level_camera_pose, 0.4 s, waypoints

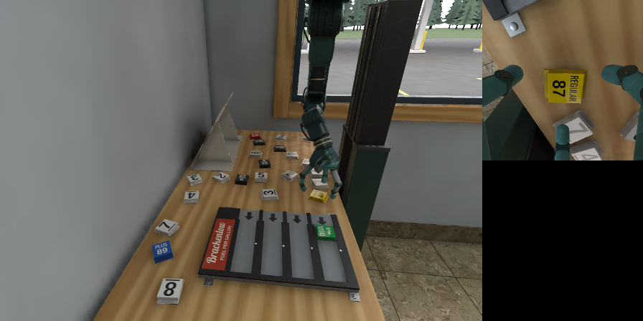R 276 519 773, 0 100 -1, -52 1 86, 98, tips 0 -57 152, 49 29 153, -49 28 153. Base. Camera 573, -1 47 89, 100 1 0
R569630443500600499448501586098t500500500i500500500m500500500 B500500500

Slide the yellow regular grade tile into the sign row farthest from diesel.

R569632446500600500449500586098
